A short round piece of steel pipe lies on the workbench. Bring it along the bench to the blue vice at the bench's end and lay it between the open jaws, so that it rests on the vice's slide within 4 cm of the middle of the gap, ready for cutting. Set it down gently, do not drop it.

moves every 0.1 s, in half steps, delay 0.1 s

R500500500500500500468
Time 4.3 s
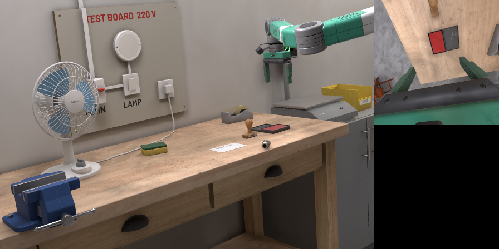C512 R592576771500600500438500578110e609527687

R497500492500504500500
R492502479500508500500
R486502462500516500500
R480504445500524500500
R474504431500530500500
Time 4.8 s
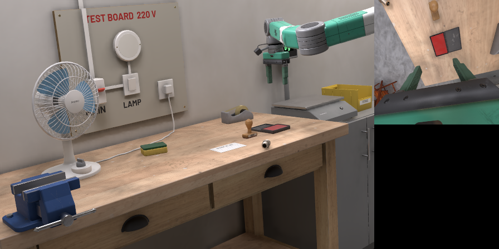C512 R590576766500600500444500583078e609528683

R471504420500532500500e511494435
R469504416500534500500e516494429
R469506418500534500500e517494436
R469506418498536500500
R469506416498536500500
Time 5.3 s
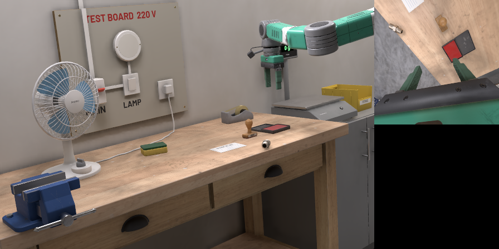C512 R582578743500600500475500597078e614527663

R469506418500534500500
R469508416500536500500
R469508418500536500500e524490448
R469508418498536500500
R469508416498534500500
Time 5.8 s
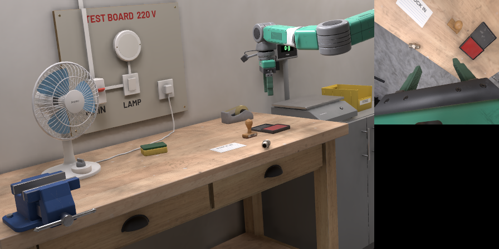C512 R574579722500600500507500600078e620526649

R471510418500534500500
R472512422500532500500
R475512435500528500500
R480512449500522502500e514496479
R486512464500516502500e510492485
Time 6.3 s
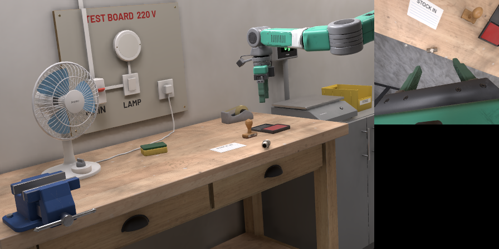C512 R567582704500600501533499595078e626526640

R494510479498510500500e505496492
R497506492
R498502498500502500500
hold
hold
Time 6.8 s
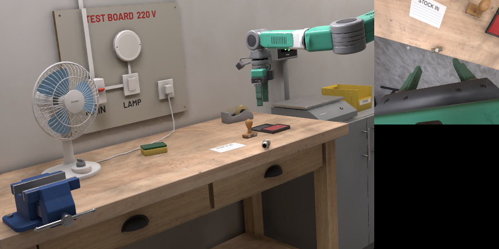C512 R566584701500600500537500593078e627526639

hold
R500506500
R500516500e500516500
R500532500e500532500
R502544500e500546500
R500554500e502552500
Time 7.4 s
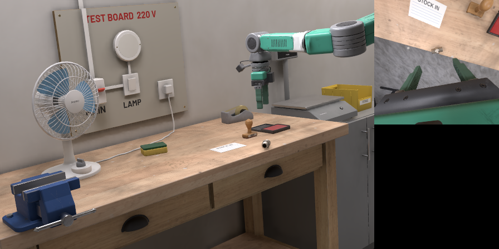C512 R566587701500600500537500593078e627529639

R500550500e502548500
R500544500e500540500
R500544500e500542500
R500542500e500542500
R500540500e500540500
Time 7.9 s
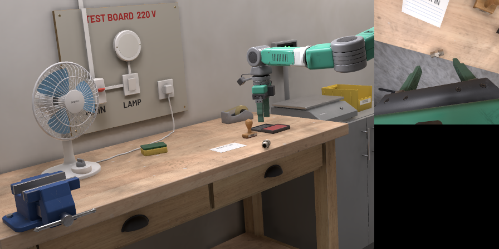C512 R566601701500600500537500593078e627543640

R500536500e500538500
R500536500e500538500
R500536500e500536500
R500528500e500530498
Re498518498
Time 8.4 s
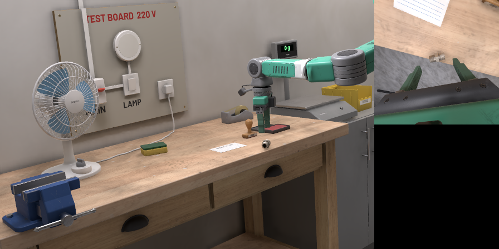C512 R566610701500600500537500593078e627551640

hold
hold
hold
hold
R502516500
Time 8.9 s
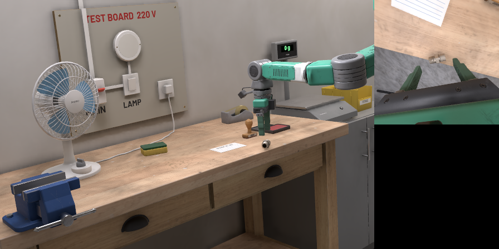C512 R566611701500600500537500593078e627553639

R502532500
R504544500500498500500
R502548500
R502542500
R502532500
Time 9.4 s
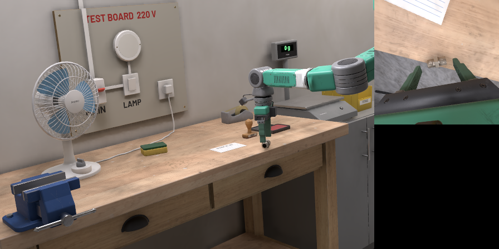C512 R567620701500600500536500593078e628559640

R500522500
R500514500
hold
hold
R500500500500500500460
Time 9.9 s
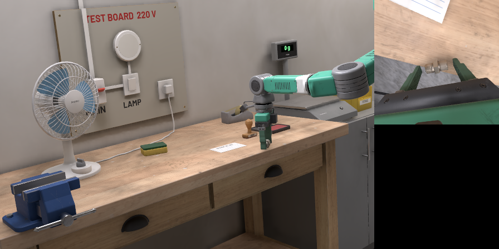C512 R567625701500600500536500593078e628561640

R500502500500500500460
R500502500500500500460
R500502500500500500460
R500502500500500500490
R500502500500500500490
R500502500500500500490
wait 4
R500486500
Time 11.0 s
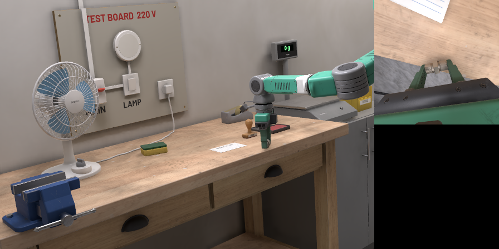C512 R567625701500600500536500593049e628561640

R500466500500502500500e496476498
R498440500500510500500e495458493
R494422497500518500500
R489408493500522500500
R479402488500524500500
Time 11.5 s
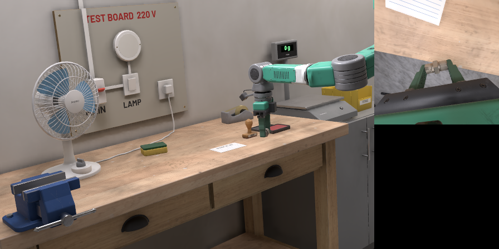C512 R566611701500600500544500590049e627554639

R466402478500526500500
R453410471500526500500e487444509
R442424463500526500500e482448518
R430436456498526500500e479456526
R423450449498524500500e476466534
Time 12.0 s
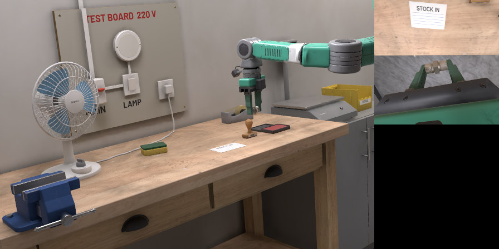C512 R555589694500600501564499577049e624541641

R421466449500524500500e475474540
R429476454500520502500e475476540
R442486461498516502500
R462494476498510502500
R477498485498506502500
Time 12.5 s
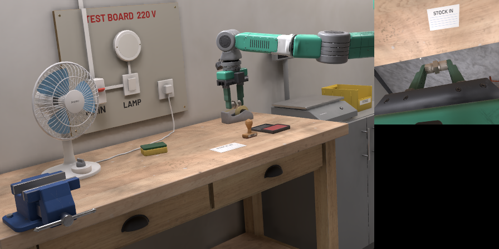C512 R538581683501600501577499564049e618534651

hold
hold
hold
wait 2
B504500500
B510500500
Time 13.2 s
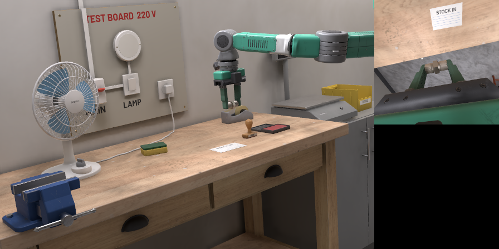C512 R536581682500600500578500563049e617533653

B518500500
B525500500
B532500500
B539500500
B546500501
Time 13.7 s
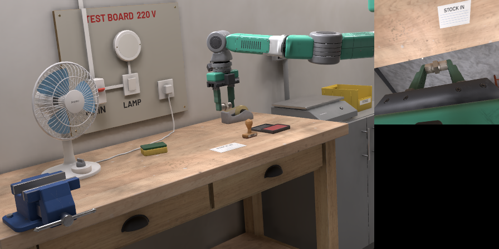C512 R528581676500600500578500563049e609534647

B552500501
B557500500
B561500500
B565500500
B568500501
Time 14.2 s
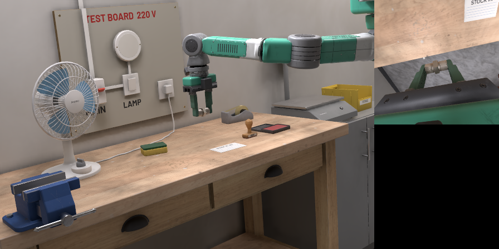C512 R504581656500600500578500563049e582533625

B571500501
B574500501
B575500500
B576500500
B576500500
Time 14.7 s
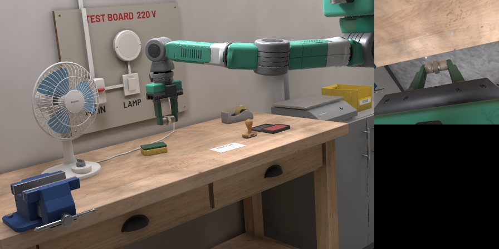C512 R478581634500600500578500563049e559534606

B574500501
B573500501
B571500501
B568500500
B563500500
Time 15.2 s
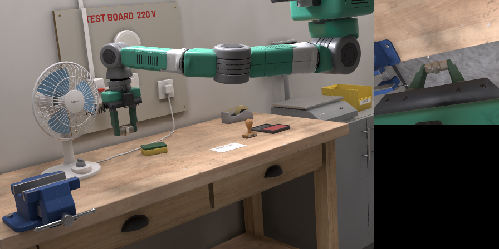C512 R445581607500600500577500563049e524533577

B560500500
B555499501
B550499501
B543500500
B537500500
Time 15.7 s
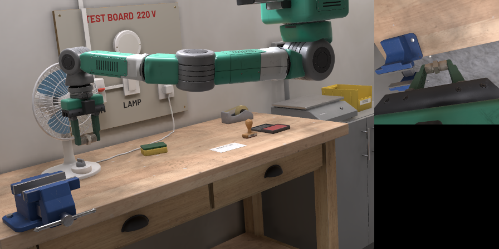C512 R423581589500600500577500563049e502534560

R500500500 B530500500
B522500500
hold
hold
hold
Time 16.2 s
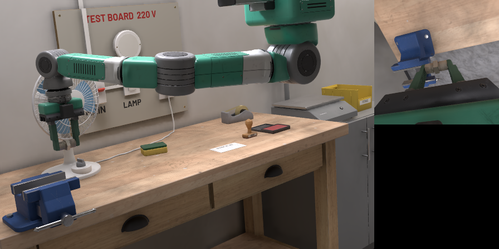C512 R413581582500600500577500563049e494533554

hold
hold
hold
R498500498
R494500485504500502500
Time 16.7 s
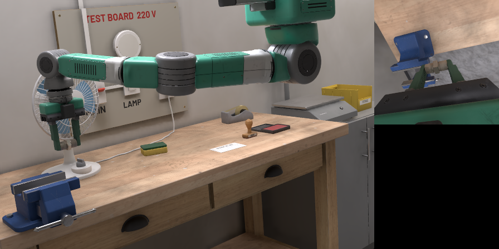C512 R414581582500600500577500563049e495533554

R487500468507500507500
R478504445513500511500
R470506428518500516500
R465512416522500519500
R465524416522500519500
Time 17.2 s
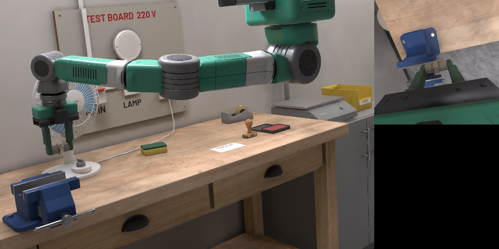C512 R410582572493599508577500563049e497536549

R470542428515500514500
R478556449507500509500
R487568472e500526502
R495576487
R500572496
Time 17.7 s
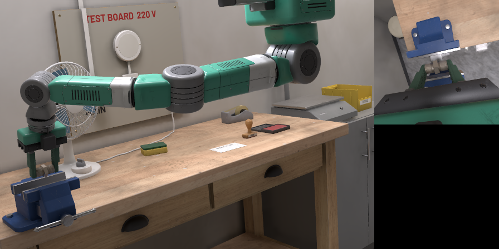C512 R403593557484597520578500563049e499543547

R500562500
R500546502
R500534502
R500522500
R500516500
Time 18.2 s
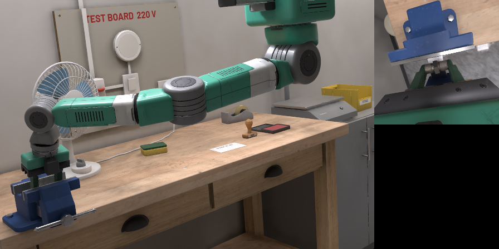C512 R403608556484597520578500563049e499550548

R500508500
R500506500
hold
hold
R500506500500500500521
hold
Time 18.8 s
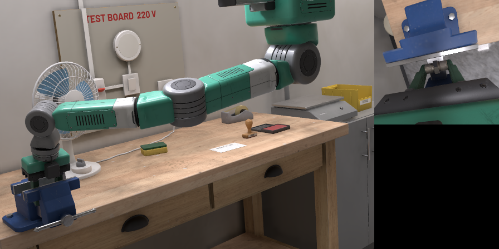C512 R403609556484597520578500563049e499551548

R500502500
hold
R502490498500498500540
R505474494
R507452489
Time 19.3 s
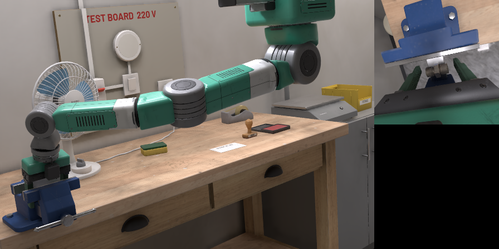C512 R403609556483597520577500564102e500551547

R512428485
R516410482e511452473
R516400480
R514404479
R514416483
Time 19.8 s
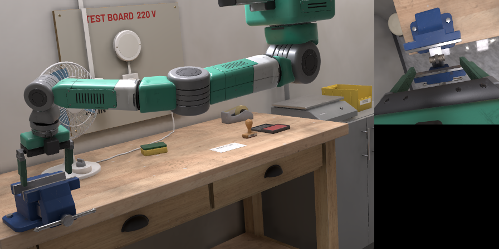C512 R407588552483597520577500564110e503540541

R511440487500502498500
R507460493
R502482498
R502494500
hold
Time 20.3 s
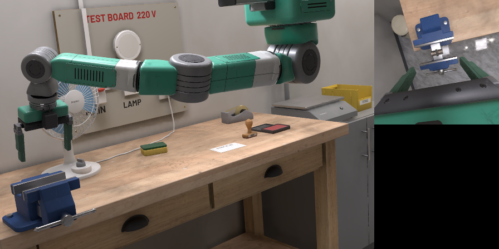C512 R409576549484597520578500563110e503535541

hold
R500500500
hold
hold
hold
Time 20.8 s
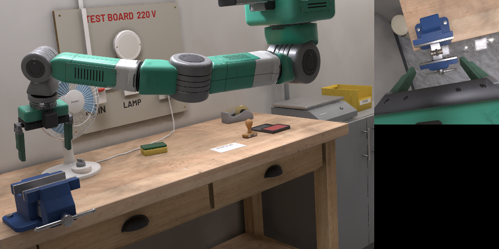C512 R409576549484597520577500563110e503535541

hold
hold
hold
hold
hold
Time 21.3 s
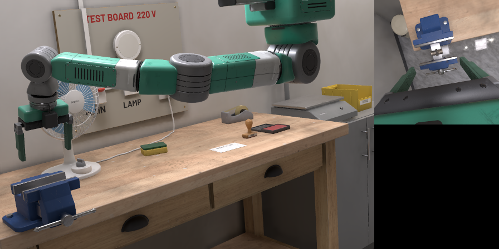C512 R409576549484597520577500563110e503535541

done
